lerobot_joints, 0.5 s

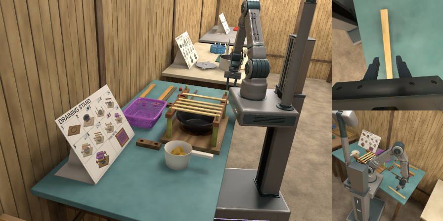R joints 84 34 0 129 9 27 16, 110 -341 72, 5 17 -98, 95 -32 -1, 38. Torso joints 533. Base. Camera 552 1534 771, 0 -90 -43, -100 -2 4
{"j1.pos": 84.0, "j2.pos": 34.2, "j3.pos": -0.2, "j4.pos": 129.1, "j5.pos": 9.2, "j6.pos": 26.7, "j7.pos": 15.7, "grip.pos": 34, "t1.pos": 532.7, "forward.pos": 0.0, "left.pos": 0.0, "turn_left.pos": 0.0}

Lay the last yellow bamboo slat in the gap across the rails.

{"j1.pos": 85.1, "j2.pos": 43.1, "j3.pos": 1.0, "j4.pos": 127.9, "j5.pos": 10.5, "j6.pos": 18.3, "j7.pos": 14.0, "grip.pos": 34, "t1.pos": 532.7, "forward.pos": 0.0, "left.pos": 0.0, "turn_left.pos": 0.0}
